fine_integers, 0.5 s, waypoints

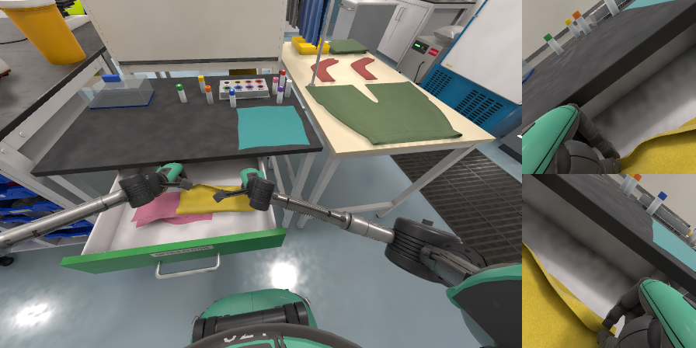R 505 -17 718, 16 8 -98, 98 5 17, 0, tips 16 40 122, 16 56 124, 7 44 64, -10 42 57, -22 41 52. L 544 194 732, 18 -9 -98, -98 6 -18, 0, tips 14 -39 125, 18 -49 125, 6 -45 63, -10 -43 56, -22 -41 51. Base. Head -8 42. Camera 155 -11 1248, 61 -10 -78, -14 -99 2
50534,-1651,71824,21117,22270,2682,0,1583,4034,12230,1624,5610,12418,661,4393,6440,-994,4247,5725,-2189,4138,5219,54430,19361,73248,-20887,22388,-2921,0,1414,-3935,12532,1768,-4851,12477,609,-4503,6288,-1007,-4266,5574,-2176,-4148,5095,0,0,0,-1379,7330

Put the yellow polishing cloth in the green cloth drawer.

50540,-1653,71833,21118,22269,2682,1705,1475,2369,12448,1519,6916,12534,667,4309,7302,-986,4114,6448,-2164,3926,5912,54431,19368,73253,-20888,22386,-2923,0,1635,-5747,11887,1988,-3269,11805,610,-4512,6290,-1059,-4206,5603,-2138,-4146,5103,15,1,1,-1378,7333
